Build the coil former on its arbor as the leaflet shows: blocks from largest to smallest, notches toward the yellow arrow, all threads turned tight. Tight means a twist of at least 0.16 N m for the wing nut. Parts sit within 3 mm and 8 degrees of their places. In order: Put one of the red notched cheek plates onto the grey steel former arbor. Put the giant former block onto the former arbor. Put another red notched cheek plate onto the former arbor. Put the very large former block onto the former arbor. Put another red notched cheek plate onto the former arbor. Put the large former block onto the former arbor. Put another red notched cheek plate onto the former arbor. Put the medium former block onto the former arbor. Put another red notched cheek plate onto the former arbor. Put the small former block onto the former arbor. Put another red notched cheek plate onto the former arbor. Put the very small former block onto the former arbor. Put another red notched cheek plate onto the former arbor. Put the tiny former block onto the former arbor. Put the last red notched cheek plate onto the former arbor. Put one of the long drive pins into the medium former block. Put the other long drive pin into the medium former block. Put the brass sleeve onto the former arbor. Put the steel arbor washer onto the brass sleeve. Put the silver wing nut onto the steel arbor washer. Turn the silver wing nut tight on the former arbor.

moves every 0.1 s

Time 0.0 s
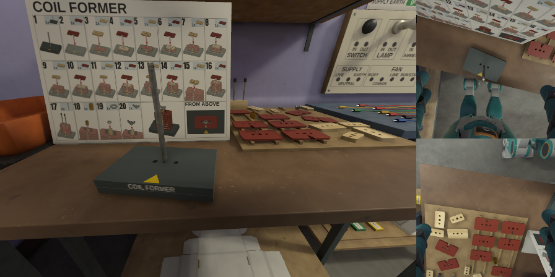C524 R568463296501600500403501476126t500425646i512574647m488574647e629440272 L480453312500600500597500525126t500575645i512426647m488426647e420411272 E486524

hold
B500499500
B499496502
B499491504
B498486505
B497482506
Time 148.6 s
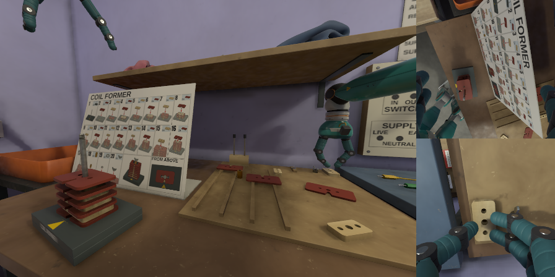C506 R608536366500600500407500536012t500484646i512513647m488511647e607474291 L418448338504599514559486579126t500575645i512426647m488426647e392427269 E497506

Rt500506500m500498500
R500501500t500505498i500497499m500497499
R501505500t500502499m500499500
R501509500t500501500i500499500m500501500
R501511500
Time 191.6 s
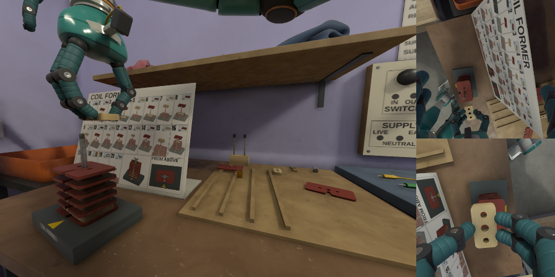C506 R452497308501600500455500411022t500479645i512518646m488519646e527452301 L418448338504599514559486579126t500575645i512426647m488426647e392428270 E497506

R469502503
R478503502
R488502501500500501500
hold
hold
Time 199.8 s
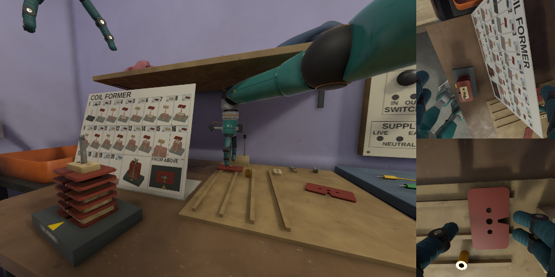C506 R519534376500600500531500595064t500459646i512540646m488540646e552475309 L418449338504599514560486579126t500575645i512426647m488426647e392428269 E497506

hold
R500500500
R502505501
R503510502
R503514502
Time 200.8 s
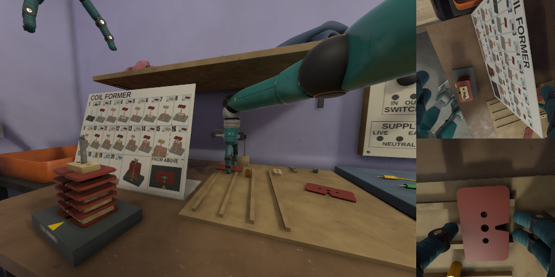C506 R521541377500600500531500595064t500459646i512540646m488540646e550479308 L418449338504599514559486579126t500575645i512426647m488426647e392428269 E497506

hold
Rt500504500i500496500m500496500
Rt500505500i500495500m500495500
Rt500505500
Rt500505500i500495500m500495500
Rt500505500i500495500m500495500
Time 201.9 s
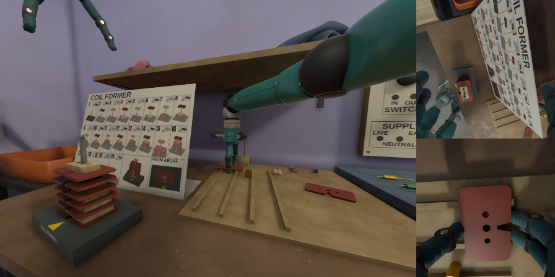C506 R521541377500600501531499595051t500467645i512535646m488535646e551479309 L418449338504599514559486579126t500575645i512426647m488426647e392428269 E497506

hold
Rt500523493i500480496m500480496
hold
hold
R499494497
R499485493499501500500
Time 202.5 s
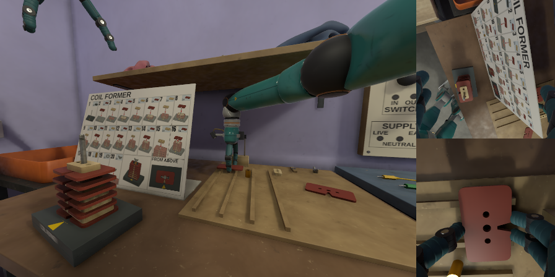C506 R521540376500600500531500595050t500468645i512535646m488535646e552479309 L418449338504599514559486579126t500575645i512426647m488426647e392428269 E497506

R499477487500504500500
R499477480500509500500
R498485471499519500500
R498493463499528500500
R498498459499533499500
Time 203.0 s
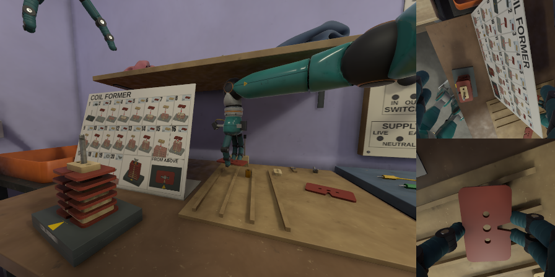C506 R520532362500600501560499580050t500468645i512535646m488535646e570474308 L418449338504599514559486579126t500575645i512426647m488426647e392428269 E497506

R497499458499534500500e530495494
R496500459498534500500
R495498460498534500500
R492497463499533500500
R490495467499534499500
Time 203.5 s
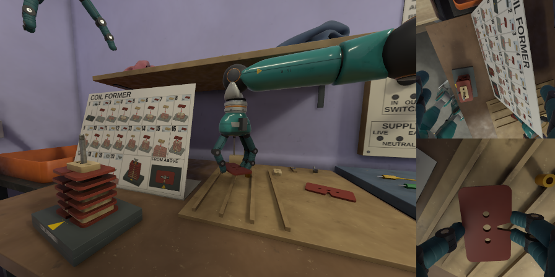C506 R516531340500600501596500529050t500468645i512535646m488535646e582472305 L418449338504599514559486579126t500575645i512426647m488426647e392428269 E497506

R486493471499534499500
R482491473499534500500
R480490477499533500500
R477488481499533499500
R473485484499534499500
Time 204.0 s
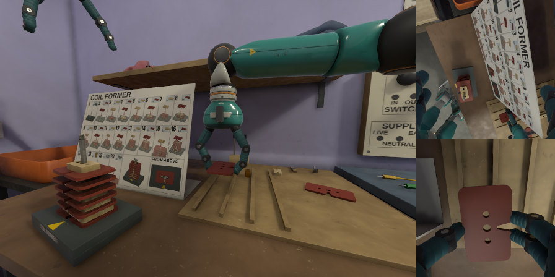C506 R506526328500600500594500467050t500468645i512535646m488535646e578470306 L418449338504599514560486579126t500575645i512426647m488426647e392428269 E497506

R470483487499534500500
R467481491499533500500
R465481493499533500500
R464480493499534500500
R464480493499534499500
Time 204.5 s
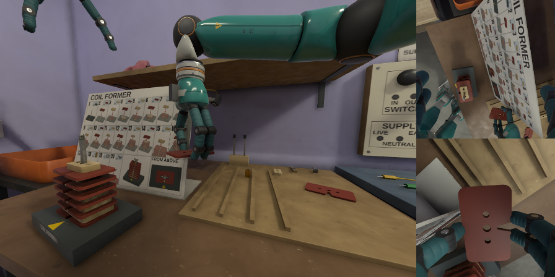C506 R487515323500600499557500418050t500468645i512535646m488535646e562464308 L418449338504599514559486579126t500575645i512426647m488426647e392428269 E497506

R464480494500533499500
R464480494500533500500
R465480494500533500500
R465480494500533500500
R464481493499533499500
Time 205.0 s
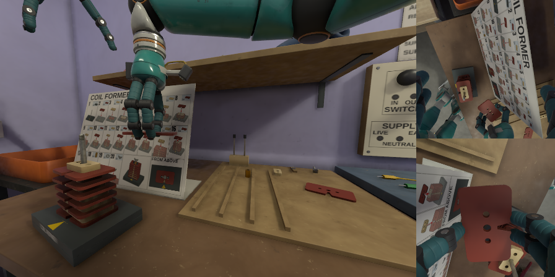C506 R470506320500600500504500400050t500468645i512535646m488535646e543456306 L418449338504599514560486579126t500575645i512426647m488426647e392428269 E497506

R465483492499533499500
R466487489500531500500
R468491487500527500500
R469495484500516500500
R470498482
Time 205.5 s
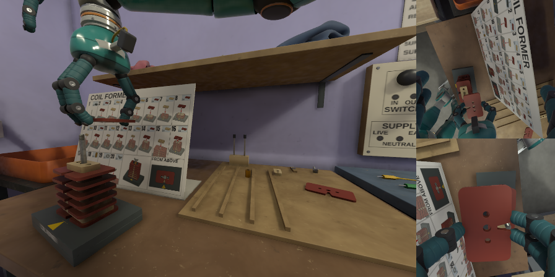C506 R450499313500600500455500411050t500468645i512535646m488535646e524451299 L418449338504599514560486579126t500575645i512426647m488426647e392428269 E497506

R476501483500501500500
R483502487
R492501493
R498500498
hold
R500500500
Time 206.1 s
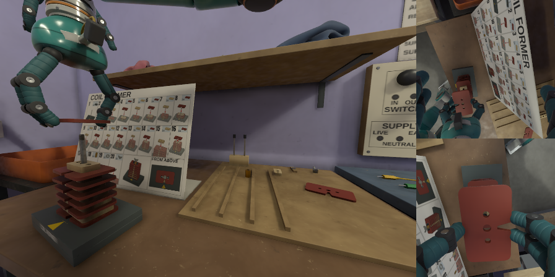C506 R444500308500600500455500411050t500468645i512535646m488535646e517451295 L418449338504599514560486579126t500575645i512426647m488426647e392428269 E497506

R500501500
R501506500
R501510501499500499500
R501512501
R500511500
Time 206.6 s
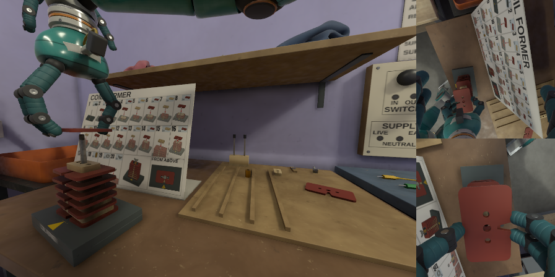C506 R444504309501600499455499411050t500468645i512535646m488535646e517453296 L418449338504599514559486579126t500575645i512426647m488426647e392428269 E497506

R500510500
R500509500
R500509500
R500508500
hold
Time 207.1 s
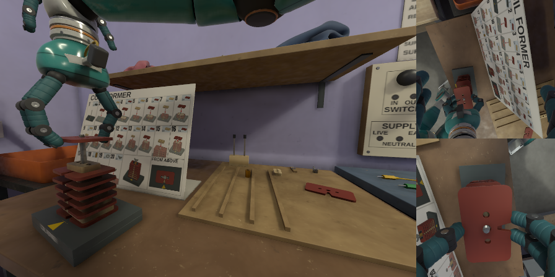C506 R444507309501600499455499411050t500468645i512535646m488535646e517456297 L418449338504599514559486579126t500575645i512426647m488426647e392428269 E497506

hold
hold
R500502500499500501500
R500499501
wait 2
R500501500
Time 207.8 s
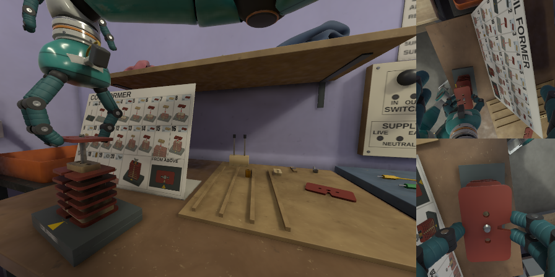C506 R444507309500600498455498411050t500468645i512535646m488535646e518456297 L418449338504599514559486579126t500575645i512426647m488426647e392428269 E497506

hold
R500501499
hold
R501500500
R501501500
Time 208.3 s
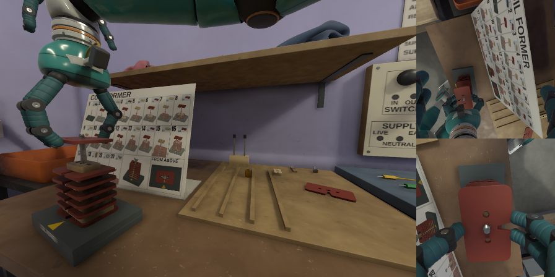C506 R444508309500600498455498411050t500468645i512535646m488535646e518456297 L418449338504599514559486579126t500575645i512426647m488426647e392428269 E497506

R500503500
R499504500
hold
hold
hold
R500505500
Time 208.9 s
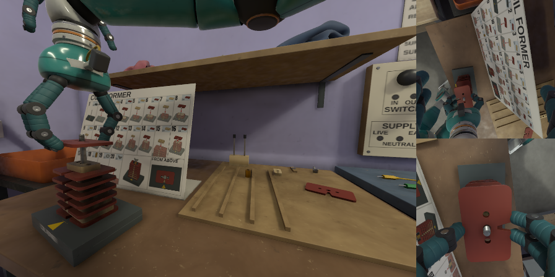C506 R444509309500600498455498411050t500468645i512535646m488535646e518456297 L418449338504599514560486579126t500575645i512426647m488426647e392428269 E497506

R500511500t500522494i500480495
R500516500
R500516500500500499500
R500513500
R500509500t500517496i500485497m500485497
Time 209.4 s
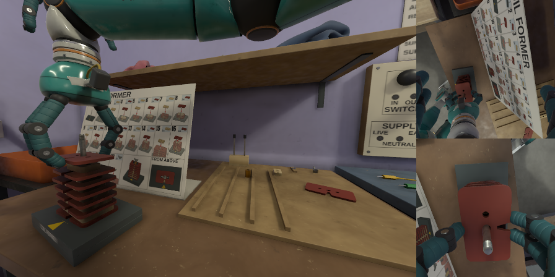C506 R444516309501600498455499411050t500467645i512534646m488535646e518460298 L418449338504599514559486579126t500575645i512426647m488426647e392428269 E497506

Rt500506499i500495499m500495499
Rt500499500i500501500m500501500
Rt500498500i500502500m500502500
Rt500497500i500503500m500503500
Rt500497500i500504500m500504500
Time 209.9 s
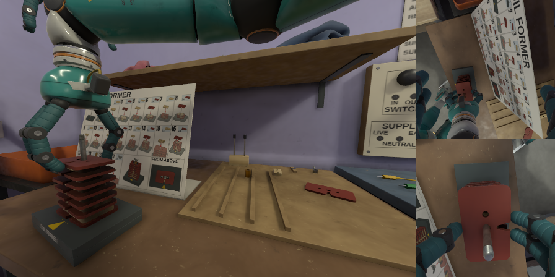C506 R444517309501600498455499411056t500464646i512537646m488537646e518461298 L418449338504599514559486579126t500575645i512426647m488426647e392428269 E497506

Rt500493500i500506500m500506500
Ri500504500m500504500
hold
hold
hold
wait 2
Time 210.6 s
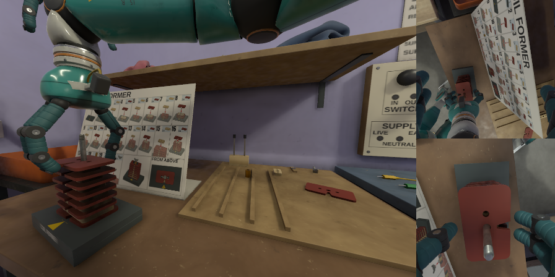C506 R444517309501600498455499411067t500458646i512541646m488542646e518461298 L418449338504599514559486579126t500575645i512426647m488426647e392428269 E497506

Re501509501
R501501501e500518502
Re499521502
Re499519501
hold
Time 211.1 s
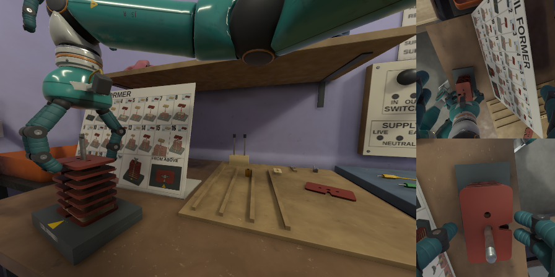C506 R444517309500600498455498411067t500457646i512541646m488542646e517468299 L418448338504599514559486579126t500575645i512426647m488426647e392428270 E497506

hold
hold
hold
R503493499
R509485496
R522481490
